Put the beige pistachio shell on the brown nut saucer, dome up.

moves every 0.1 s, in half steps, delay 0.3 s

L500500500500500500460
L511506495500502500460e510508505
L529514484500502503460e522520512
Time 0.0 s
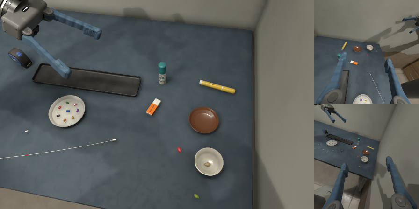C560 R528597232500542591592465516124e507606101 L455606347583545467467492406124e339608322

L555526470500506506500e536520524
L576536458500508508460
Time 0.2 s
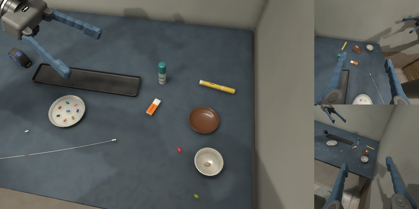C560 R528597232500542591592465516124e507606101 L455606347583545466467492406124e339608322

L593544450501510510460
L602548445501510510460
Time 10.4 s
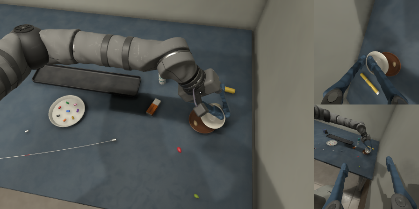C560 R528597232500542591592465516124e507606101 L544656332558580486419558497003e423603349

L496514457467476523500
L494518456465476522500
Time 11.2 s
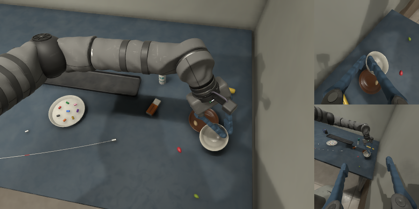C560 R528597232500542591592465516124e507606101 L543661318542584467415524453003e432607345

L485520467460474510500
L484522471462474509500
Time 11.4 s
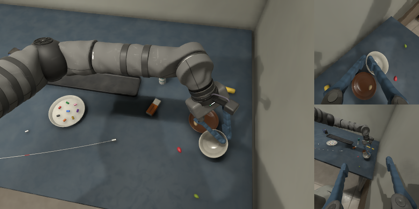C560 R528597232500542591592465516124e507606101 L542662315542583462417517447003e432608344

L486522477460476507500
L486522483464478506500
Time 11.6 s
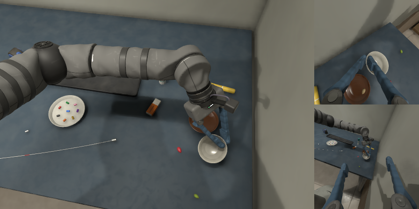C560 R528597232500542591592465516124e507606101 L541664312542579455422506437003e429612343

L489520488466480505500
L490518495474484502500
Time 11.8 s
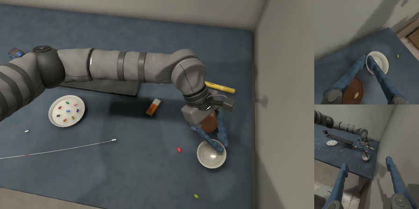C560 R528597232500542591592465516124e507606101 L539666309544575450427496432003e427615342

L493516498482488501520
L496512501490492501500
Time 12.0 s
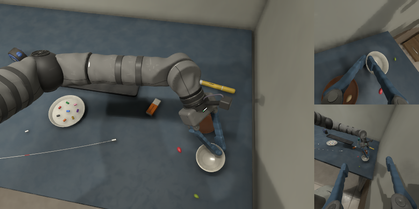C560 R528597232500542591592465516124e507606101 L538668308545570445432488428003e425618341

hold
L500502500
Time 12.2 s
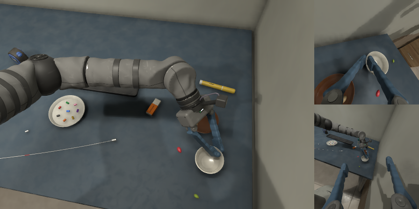C560 R528597232500542591592465516124e507606101 L538669307547567442434483426003e424619341

hold
hold
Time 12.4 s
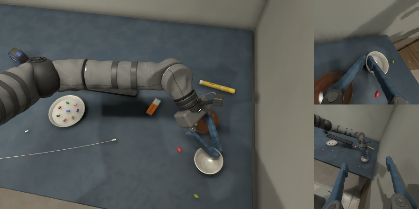C560 R528597232500542591592465516124e507606101 L537670307549564441437480425016e422620341

hold
hold
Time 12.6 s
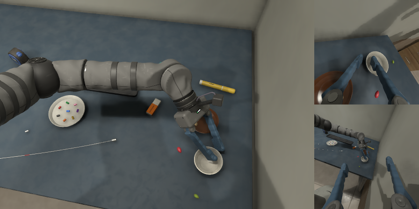C560 R528597232500542591592465516124e507606101 L537670307549564441437479425026e422620341

L499478501
L497456506501498499500
L492428521507492496500
L486418541513486496540
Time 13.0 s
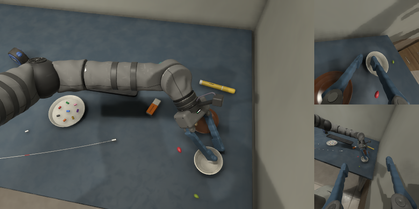C560 R528597232500542591592465516124e507606101 L537670307549564441437479425026e422620341

L480430572518482496540
L475454598520480495540
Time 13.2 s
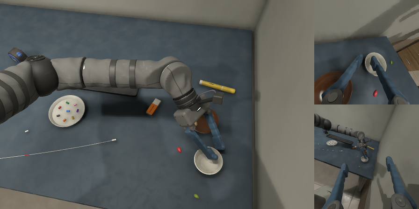C560 R528597232500542591592465516124e507606101 L537665308550565442438480424026e421618342

L471478615521478494540
L473490617521480494540
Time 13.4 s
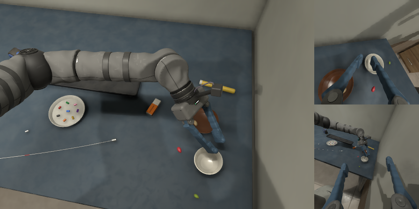C560 R528597232500542591592465516124e507606101 L536659311553566447441484421026e419616344

L475494598517482495540
L484494576513486496540
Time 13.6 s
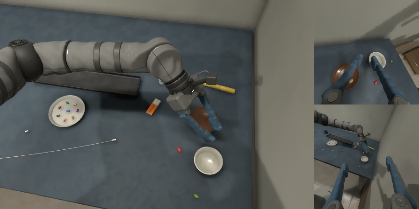C560 R528597232500542591592465516124e507606101 L534656320557568454445489417035e415612347

L489498546507492499540
L497500523504496499517
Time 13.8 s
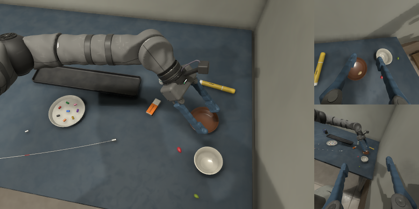C560 R528597232500542591592465516124e507606101 L531655331561570463451497413071e408607350

L498500507
hold
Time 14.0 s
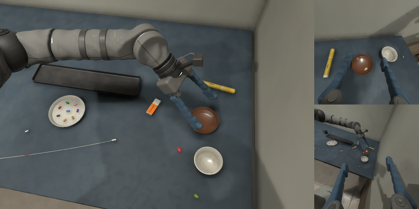C560 R528597232500542591592465516124e507606101 L530655336563570467454499411111e405605351

hold
hold
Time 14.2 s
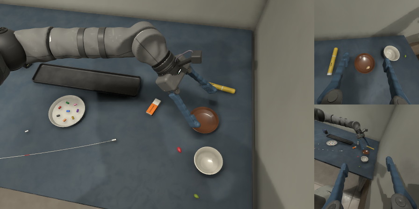C560 R528597232500542591592465516124e507606101 L529655337563571468454500411112e405605351

hold
L504526496
L509550495
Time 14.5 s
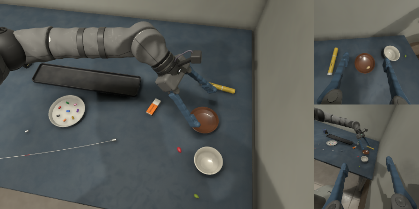C560 R528597232500542591592465516124e507606101 L529654337563571468454500411112e405605351

L513580493e516546479
L513588493
L509580495
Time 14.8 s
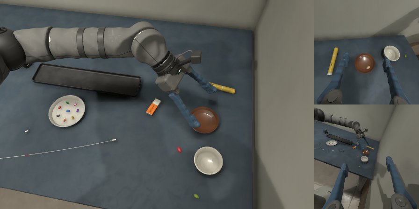C560 R528597232500542591592465516124e507606101 L530656337563571468454500411112e406607350

L506562497
L503536500
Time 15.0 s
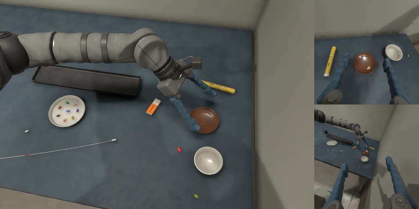C560 R528597232500542591592465516124e507606101 L531661336563571468454500411112e406608349

hold
hold
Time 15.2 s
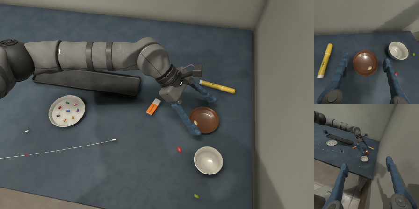C560 R528597232500542591592465516124e507606101 L532668336563571467454500411112e408613347

L499502501500500500474
hold
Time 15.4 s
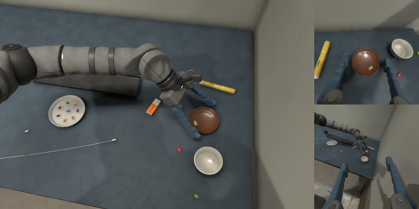C560 R528597232500542591592465516124e507606101 L532672336563571467454500411112e409615346

hold
hold
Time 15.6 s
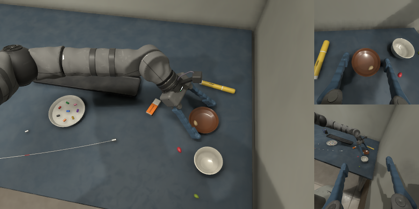C560 R528597232500542591592465516124e507606101 L532673336563571468454500411112e409615346

hold
hold
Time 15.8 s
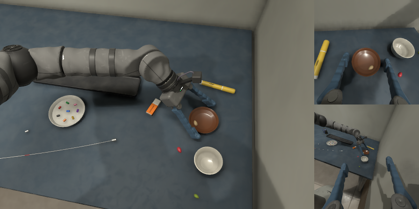C560 R528597232500542591592465516124e507606101 L532673336563570468454500411110e409615346

hold
L500500500500500500493
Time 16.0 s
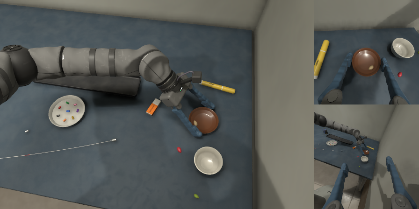C560 R528597232500542591592465516124e507606101 L532673336563571467454500411092e409615346

L500500500500500500504
hold
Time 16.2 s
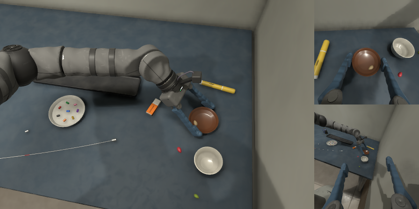C560 R528597232500542591592465516124e507606101 L532673336563571468454500411092e409615346

hold
hold
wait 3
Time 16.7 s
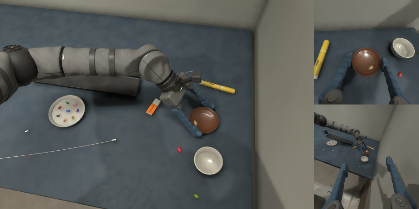C560 R528597232500542591592465516124e507606101 L532673336563571468454500411092e409615346

L500492500497500508500
L501484499495500518500
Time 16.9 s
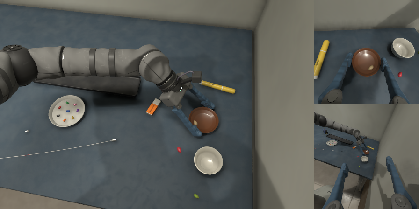C560 R528597232500542591592465516124e507606101 L532673336563571468454500411092e409615346

L503480500494500528500
L503482500492500532500
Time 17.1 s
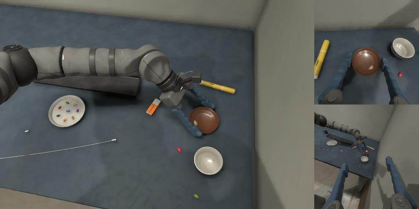C560 R528597232500542591592465516124e507606101 L532673336563571467454499411092e409615346

L501484501491500537500
L500484500491500537500
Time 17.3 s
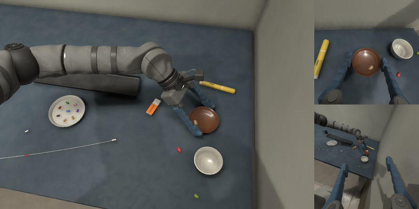C560 R528597232500542591592465516124e507606101 L532672336559573466454496411092e410614346

L500486500491500534500
L500488500494500528500
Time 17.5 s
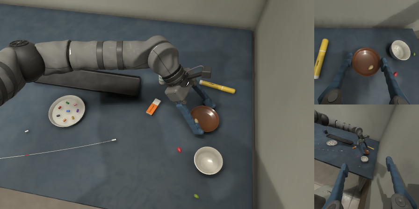C560 R528597232500542591592465516124e507606101 L532670336552578464455490411092e414612347

L501492499495500518500
hold
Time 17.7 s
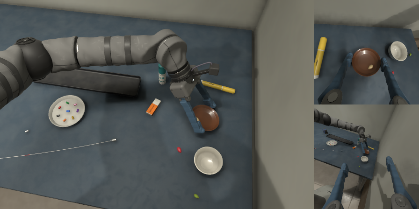C560 R528597232500542591592465516124e507606101 L532669336542582461457481412092e422609347

L500498500
hold
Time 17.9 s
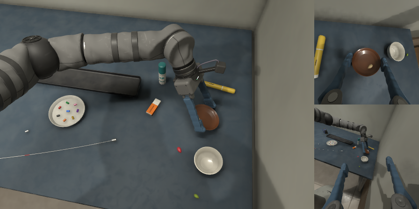C560 R528597232500542591592465516124e507606101 L532668336537584460458477412092e425608346

hold
hold
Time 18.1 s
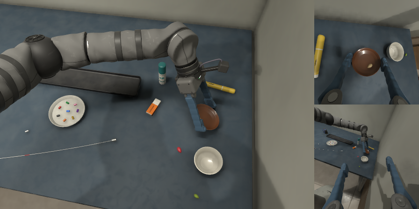C560 R528597232500542591592465516124e507606101 L532668336535584460459475412092e427607346

L500502500503500492500
L500506500505500482500
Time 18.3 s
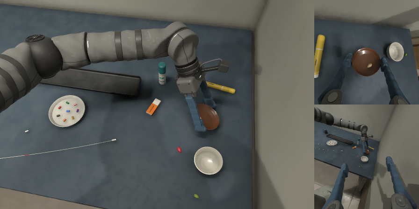C560 R528597232500542591592465516124e507606101 L532668336535584460459475412092e427607346

L499510499508500471500
L499510499509500463500
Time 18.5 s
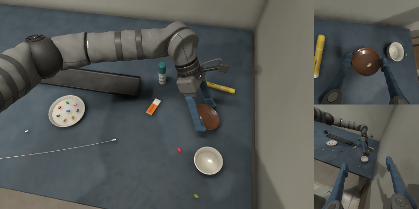C560 R528597232500542591592465516124e507606101 L532668336536584460459476412092e427607346

L497510500510500461500
L497510500510500461500
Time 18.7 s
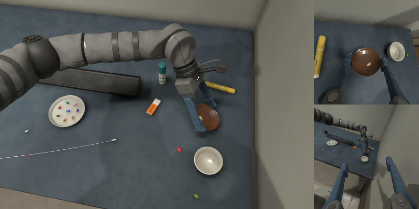C560 R528597232500542591592465516124e507606101 L532668336540583461457479412092e425608346

L499516501508500468500
L499522499506500475520
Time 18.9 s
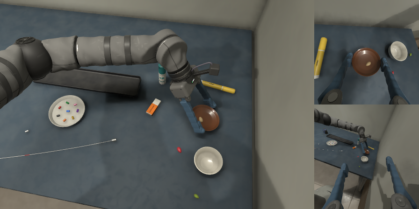C560 R528597232500542591592465516124e507606101 L532669336550579464455488411092e417611347

L500518500
hold
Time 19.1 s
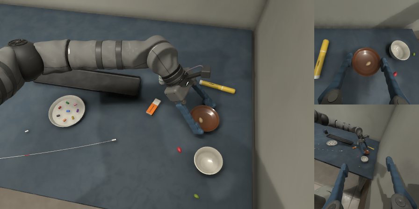C560 R528597232500542591592465516124e507606101 L532670336557575466454494411092e414611347

hold
hold
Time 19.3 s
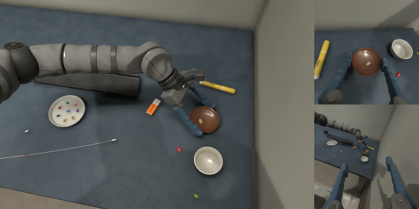C560 R528597232500542591592465516124e507606101 L532672336562571467454499411092e409614346

hold
hold
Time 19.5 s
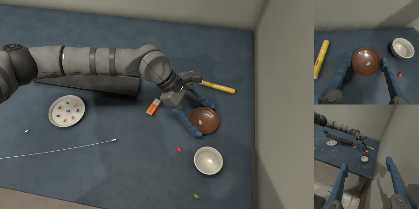C560 R528597232500542591592465516124e507606101 L532673336563571468454500411111e409614346

hold
L497478500
L493452504
L483418511
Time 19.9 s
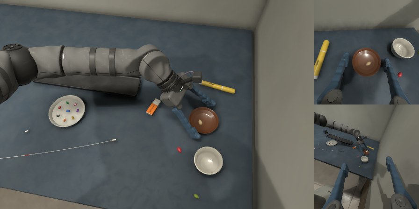C560 R528597232500542591592465516124e507606101 L532673336563571468454500411112e409614346

L468400516
L456392523
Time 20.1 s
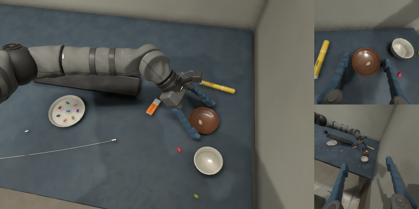C560 R528597232500542591592465516124e507606101 L531670336563571468454500411112e408613347

L447396525
L451412524
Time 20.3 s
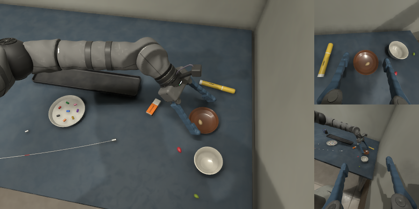C560 R528597232500542591592465516124e507606101 L530664337563571468454500411112e407611348

L460434519
L476460512
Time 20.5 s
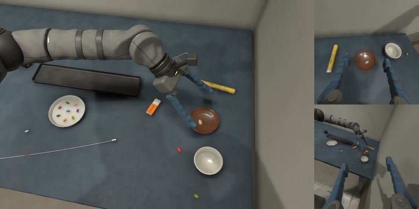C560 R528597232500542591592465516124e507606101 L525653339563571468455500411112e401602352

hold
hold
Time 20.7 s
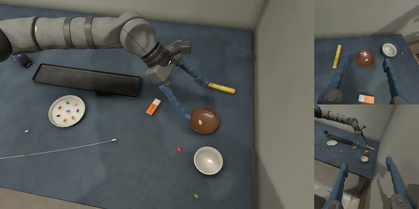C560 R528597232500542591592465516124e507606101 L522648341563571468455500411112e399600353

hold
hold
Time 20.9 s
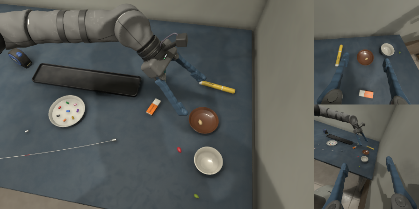C560 R528597232500542591592465516124e507606101 L520645342563571468454500411112e396596354

hold
hold
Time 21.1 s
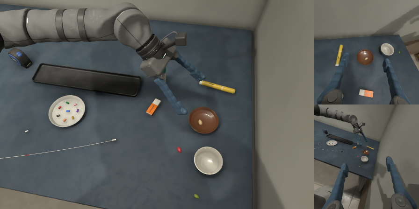C560 R528597232500542591592465516124e507606101 L520644342563571468454500411112e396595354

hold
hold
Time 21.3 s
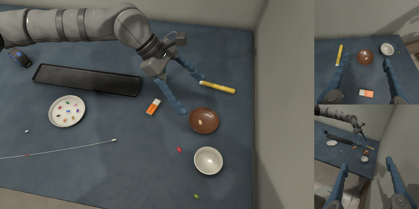C560 R528597232500542591592465516124e507606101 L520644342563571468454500411112e396596354

hold
hold
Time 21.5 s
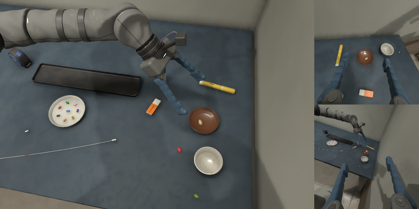C560 R528597232500542591592465516124e507606101 L520645342563571468454500411112e396596354

hold
hold
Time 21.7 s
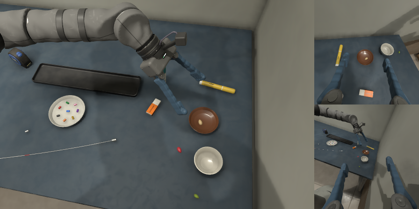C560 R528597232500542591592465516124e507606101 L520645342563571468454500411112e396596354

done
